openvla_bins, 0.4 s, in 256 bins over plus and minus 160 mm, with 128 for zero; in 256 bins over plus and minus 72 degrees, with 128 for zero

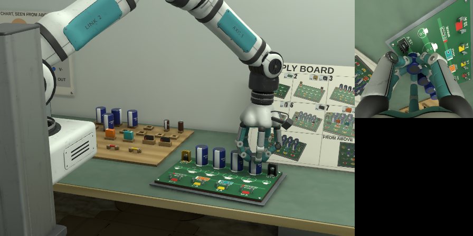R 210 103 1510, -6 96 27, -95 -14 29, 27, tips 0 -20 144, 20 -6 146, 12 19 145, -13 18 145, -20 -6 145. Base. Camera 607, -1 -96 -30

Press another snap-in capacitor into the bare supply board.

128 125 127 128 128 128 21 128 116 142 142 124 152 136 140 152 119 140 152 114 123 150 128 128 128
